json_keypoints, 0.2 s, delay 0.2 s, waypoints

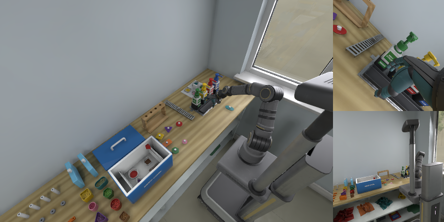R 501 -176 101, 2 7 -100, 100 2 3, 64, tips 13 1 104, 20 78 105, 5 78 105. Base. Camera 31 675 1059, 52 -44 -74, -70 -72 -6
{"arm": {"points": [498.5, -185.2, 220.9, 459.3, -177.1, 100.2, 543.5, -175.7, 102.3], "thumb": [12.5, 0.9, 104.1], "index": [20.1, 77.6, 105.2], "middle": [5.5, 77.8, 105.1]}, "base": [0.0, 0.0, 0.000]}

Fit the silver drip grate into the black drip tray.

{"arm": {"points": [555.6, -87.3, 225.2, 515.2, -77.2, 105.0, 599.6, -75.3, 106.4], "thumb": [12.6, 0.8, 104.1], "index": [20.0, 77.3, 105.2], "middle": [5.4, 78.5, 105.0]}, "base": [0.0, -0.5, 0.000]}
